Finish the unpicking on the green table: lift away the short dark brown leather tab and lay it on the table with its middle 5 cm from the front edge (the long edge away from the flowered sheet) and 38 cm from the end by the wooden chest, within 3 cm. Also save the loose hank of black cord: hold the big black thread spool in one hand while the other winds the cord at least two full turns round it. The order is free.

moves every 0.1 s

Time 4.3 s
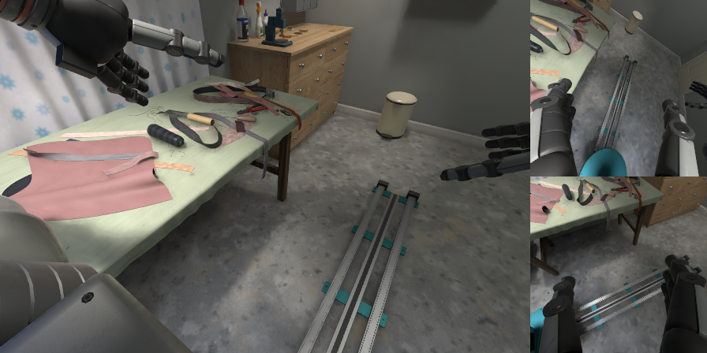C539 R591562334459562567583495555126t500425645i523574647m500574647r477574647e632589240 L466529339548562563588465468126t500576645i523426647m500426647r477426647e378545326 E534539

hold
B502500500
B506500500
B512500500
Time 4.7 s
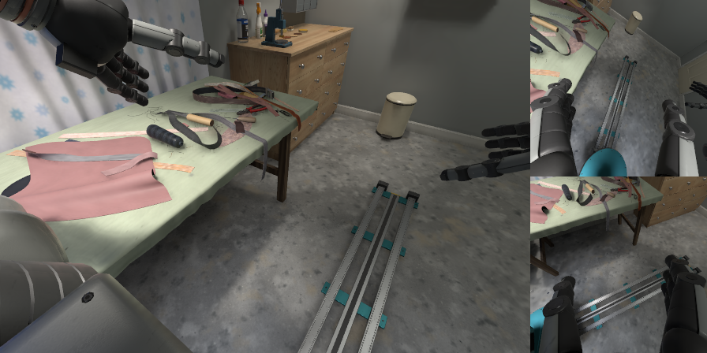C539 R591562334459562567583495555126t500425645i523574647m500574647r477574647e632589240 L466528339548562563588464468126t500576645i523426647m500426647r477426647e378545326 E534539

B519500501
B526500501
B532500501
B537500501
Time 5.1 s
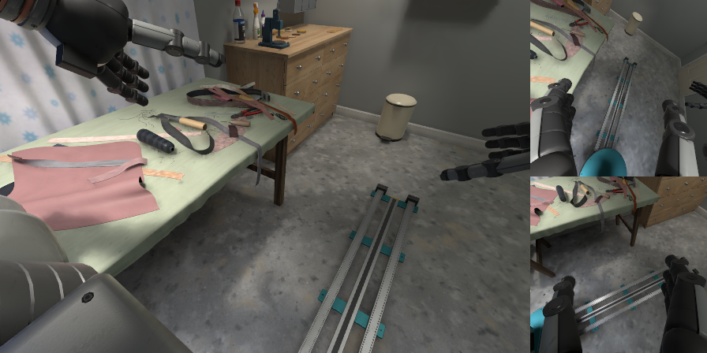C539 R591562334459562567583495555126t500425645i523574647m500574647r477574647e631589238 L466529339548562563588464468126t500576645i523426647m500426647r477426647e377545324 E534539

B542500501
B546500501
B551499501
B555499501
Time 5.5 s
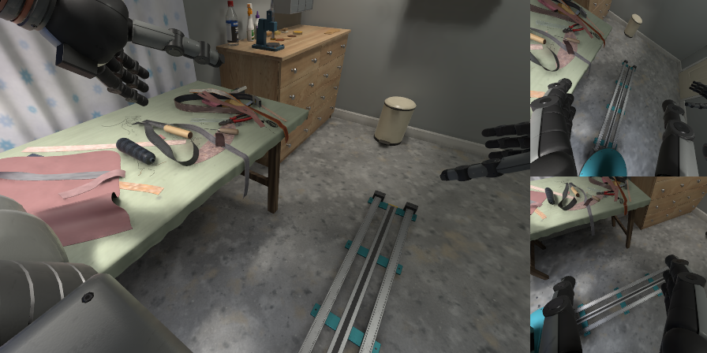C539 R591562334459562567583495555126t500425645i523574647m500574647r477574647e631589237 L466529339548562563588464468126t500576645i523426647m500426647r477426647e377545323 E534539

B559500501
B562500502
B565499502
B568499502
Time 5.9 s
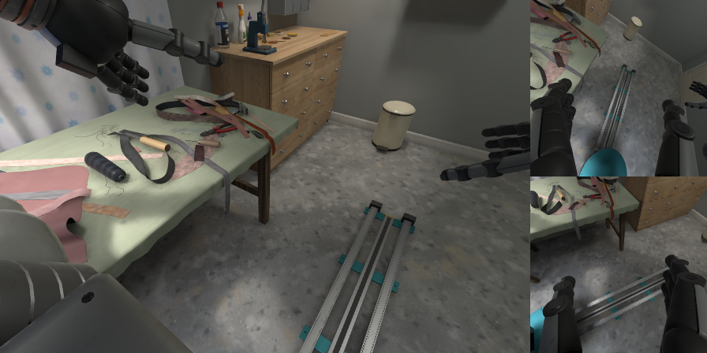C539 R591562334459562567583495555126t500425645i523574647m500574647r477574647e630589237 L466529339548562562588464468126t500576645i523426647m500426647r477426647e377545323 E534539

B570500502
B570499502
B570498501
B571499501
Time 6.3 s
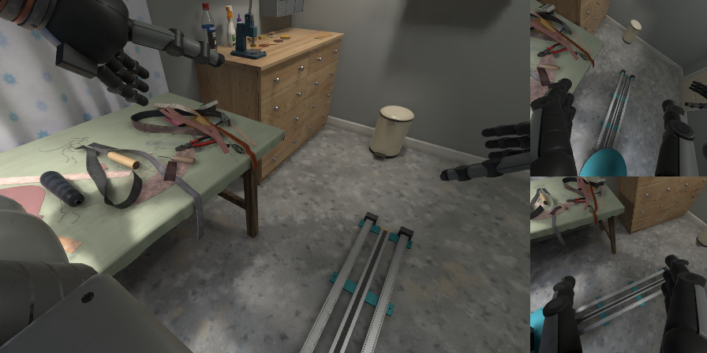C539 R591562334459562567583495555126t500425645i523574647m500574647r477574647e630589237 L466529339548562562588464468126t500576645i523426647m500426647r477426647e376545323 E534539

B571499502
B569499502
B567499502
B566498502
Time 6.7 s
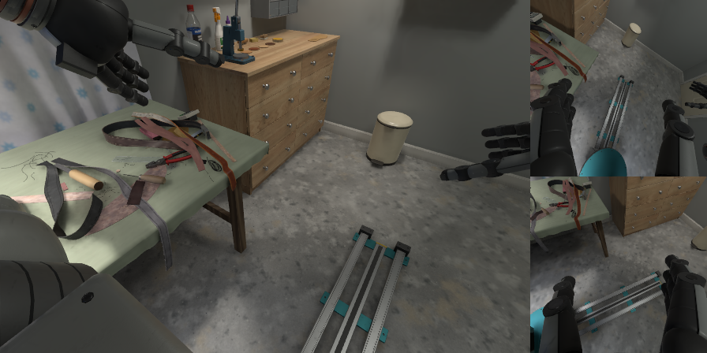C539 R591562334459562567583495556126t500425645i523574647m500574647r477574647e630589237 L466529339548562562588464468126t500576645i523426647m500426647r477426647e377545323 E534539

B563499501
B560499501
B556498501
B552498502
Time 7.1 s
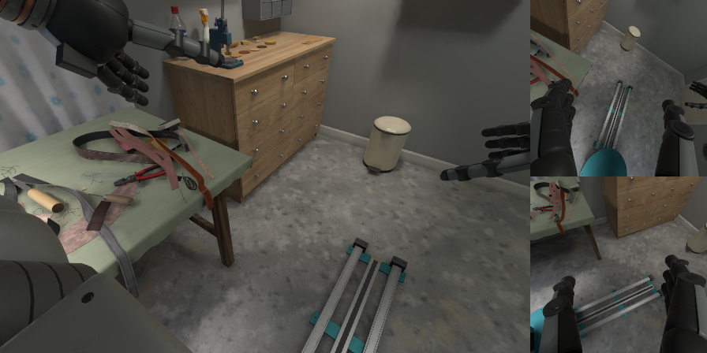C539 R590562334459562567583495556126t500425645i523574647m500574647r477574647e631589237 L466529339548562562588464468126t500576645i523426647m500426647r477426647e377545323 E534539

B547499501
B543499501
B538499501
B532499501
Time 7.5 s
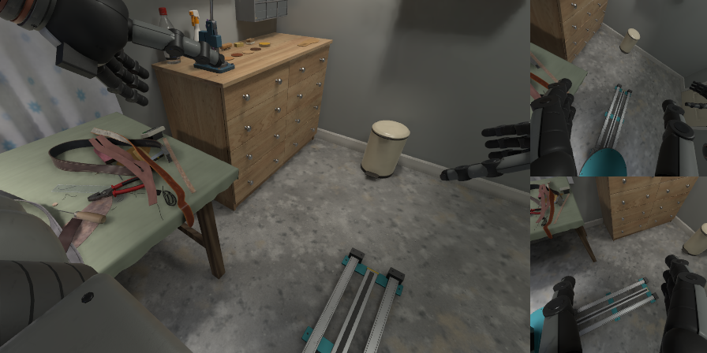C539 R590562334459562567583495556126t500425645i523574647m500574647r477574647e631589238 L466529339548562562588465468126t500576645i523426647m500426647r477426647e377545324 E534539

B526499501
B520500501
B514500500
B508499500
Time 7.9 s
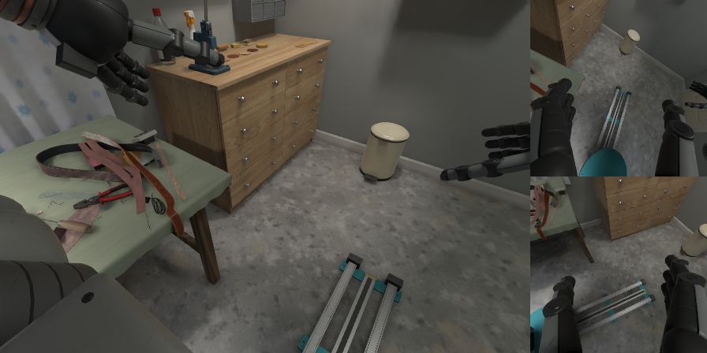C539 R591562334459562567583495556126t500425645i523574647m500574647r477574647e632589239 L466529339548562562588464468126t500576645i523426647m500426647r477426647e378545325 E534539

hold
B500500505
B499500511
B500500517
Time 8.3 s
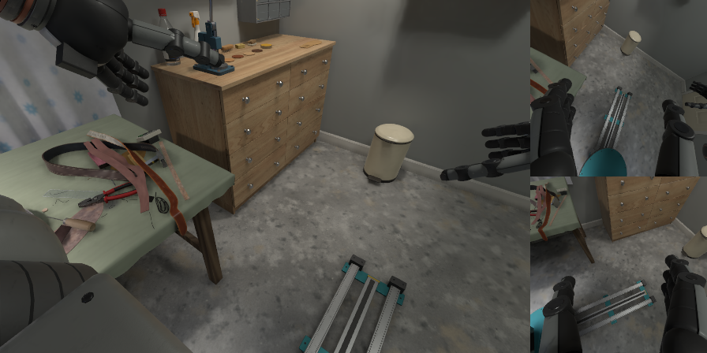C539 R591562334459562567583495556126t500425645i523574647m500574647r477574647e633589239 L466529339548562562588464468126t500576645i523426647m500426647r477426647e379545327 E534539

B500500523
B500500529
B500500535
B501500541
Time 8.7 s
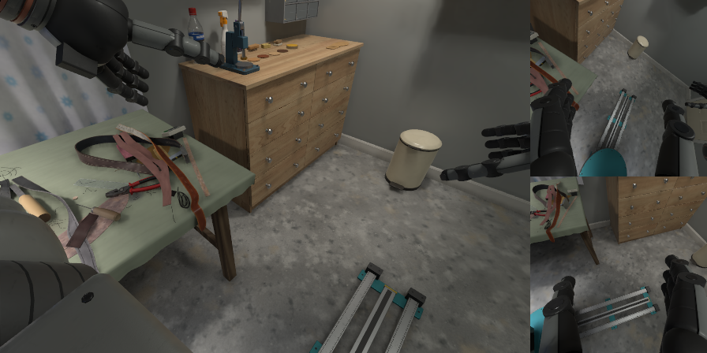C539 R591562334459562567583495556126t500425645i523574647m500574647r477574647e633589238 L466529339548562563588464468126t500576645i523426647m500426647r477426647e380545328 E534539

B501500547
B500500551
B500500556
B500500561
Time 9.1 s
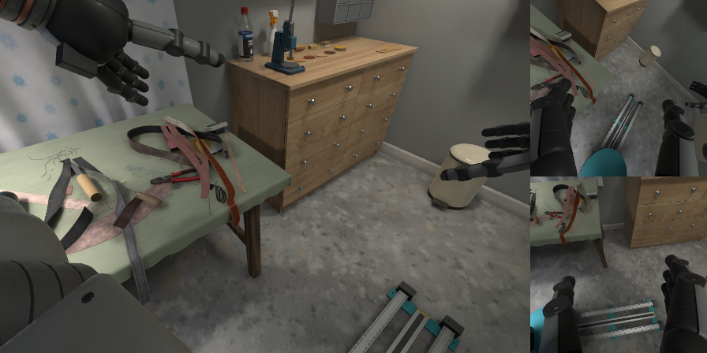C539 R591562334459562567583495556126t500425645i523574647m500574647r477574647e633589236 L466529339548562563588464468126t500576645i523426647m500426647r477426647e381545329 E534539

B500500565
B500500568
B500500571
B500500574
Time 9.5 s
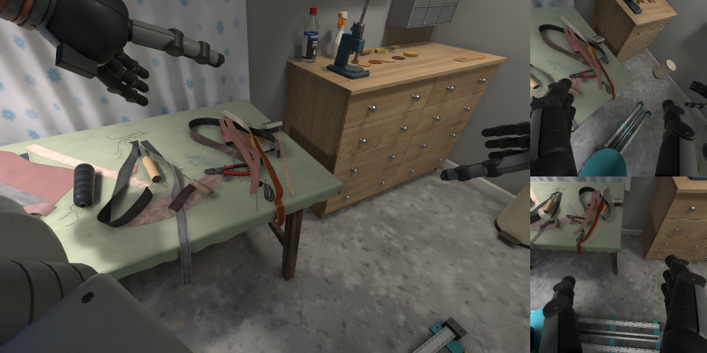C539 R591562334459562567583495556126t500425645i523574647m500574647r477574647e633589236 L466529339548562562588464468126t500576645i523426647m500426647r477426647e382545329 E534539

B500500577
B500500579
B500500581
B500500582
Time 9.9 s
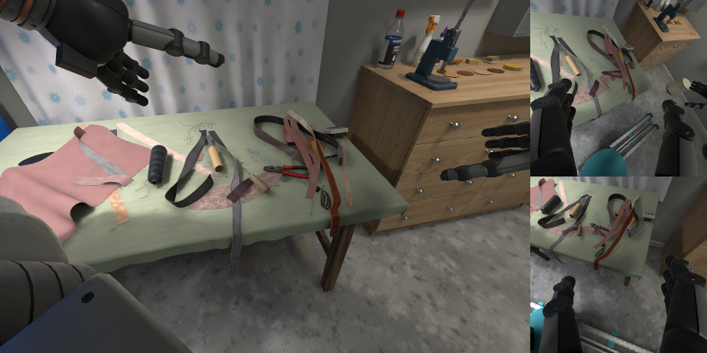C539 R590562334459562567583495556126t500425645i523574647m500574647r477574647e633589235 L466529339548562562588464468126t500576645i523426647m500426647r477426647e382545329 E534539

B500500583
B500500583
B500500582
B500500581
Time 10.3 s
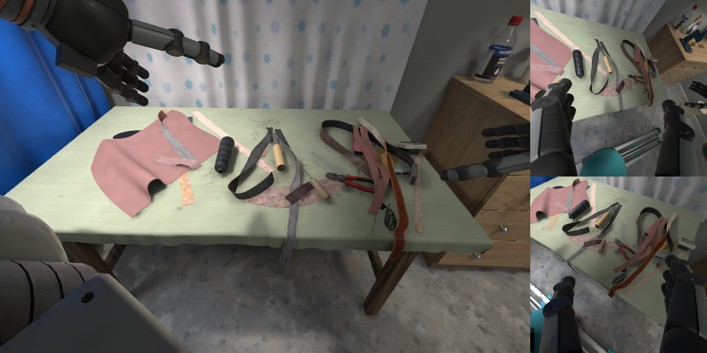C539 R591562334459562567583495556126t500425645i523574647m500574647r477574647e633589235 L466529339548562562588464468126t500576645i523426647m500426647r477426647e382545329 E534539

B500500580
B500500578
B500500576
B500500574
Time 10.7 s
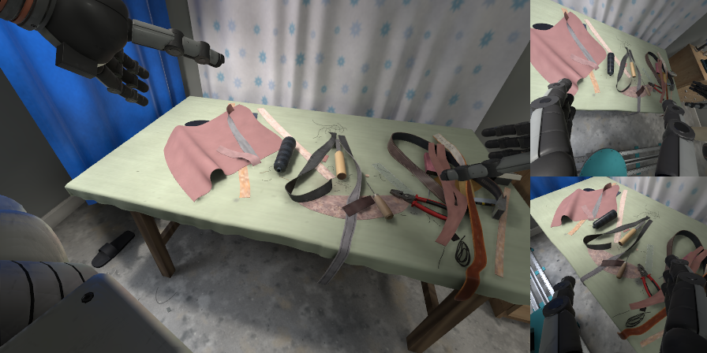C539 R591562334459562567583495556126t500425645i523574647m500574647r477574647e633589236 L466529339548562562588464468126t500576645i523426647m500426647r477426647e382545329 E534539

B500500571
B500500567
B500500563
B500500558
